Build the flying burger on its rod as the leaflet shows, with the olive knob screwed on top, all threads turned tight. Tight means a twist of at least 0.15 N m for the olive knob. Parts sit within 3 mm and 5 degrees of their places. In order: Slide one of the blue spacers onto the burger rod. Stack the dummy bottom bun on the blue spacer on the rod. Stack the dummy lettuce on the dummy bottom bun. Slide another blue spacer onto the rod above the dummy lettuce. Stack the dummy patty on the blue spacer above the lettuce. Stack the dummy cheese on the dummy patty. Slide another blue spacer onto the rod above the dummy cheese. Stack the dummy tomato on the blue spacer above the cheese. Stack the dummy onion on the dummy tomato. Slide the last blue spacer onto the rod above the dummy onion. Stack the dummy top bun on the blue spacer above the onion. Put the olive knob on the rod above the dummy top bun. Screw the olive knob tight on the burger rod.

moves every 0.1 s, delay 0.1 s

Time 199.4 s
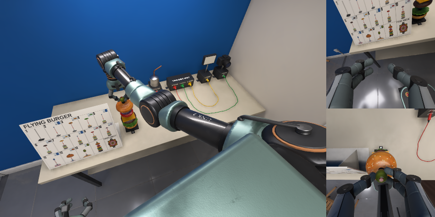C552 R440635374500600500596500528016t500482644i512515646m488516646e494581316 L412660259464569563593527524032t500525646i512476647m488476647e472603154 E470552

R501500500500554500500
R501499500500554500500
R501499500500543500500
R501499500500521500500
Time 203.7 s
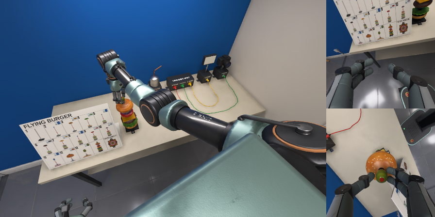C552 R441635375500600500499500400026t500478645i512521647m488521647e494580316 L412660259464569563593527524032t500525646i512476647m488476647e472604154 E470552

R501499499500467500500
hold
R501499499500498500500
hold
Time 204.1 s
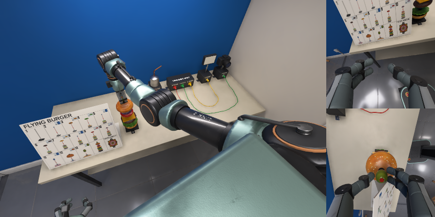C552 R441635375500600500547500411026t500478645i512521647m488521647e494580316 L412660259464569563593527524032t500525646i512476647m488476647e472604154 E470552

hold
Rt500503501i500496500m500495500
Rt500504501i500495500m500494500
Rt500505500i500495500m500494500
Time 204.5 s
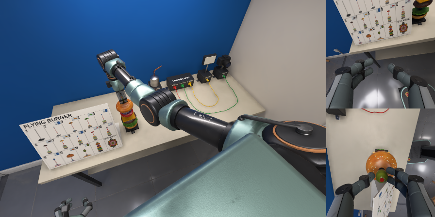C552 R441635375500600500547500412023t500479646i512520647m488519647e494580316 L412660259464569563593527524032t500525646i512476647m488476647e472604154 E470552

Rt500506500i500499500m500497500
Rt500504499i500497499m500496499
R501499499t500512495i500490496m500490496
Rt500520490i500483493m500483493
Rt500522489i500482493m500482492
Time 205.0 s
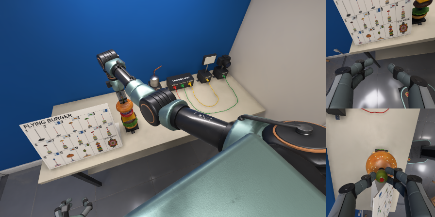C552 R441635375500600500547500412017t500483646i512518647m488517647e494580316 L412660259464569563593527524032t500525646i512476647m488476647e472604154 E470552

R501498499500504500500m500482492
R502497499500523500500
R502497499501544500500m500482493
R502498499501553500500
